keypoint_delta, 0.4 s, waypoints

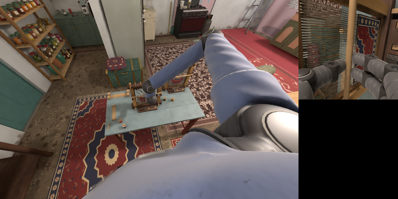R -21 744 596, -13 70 70, 15 71 -69, 7, tips 0 -14 177, 15 15 178, -15 15 178. Base. Head -23 53. Camera 994, 0 81 59, 100 0 0

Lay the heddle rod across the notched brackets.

R500508505500505495498495504t500512495i500491497m500491497 B500500500 E500500
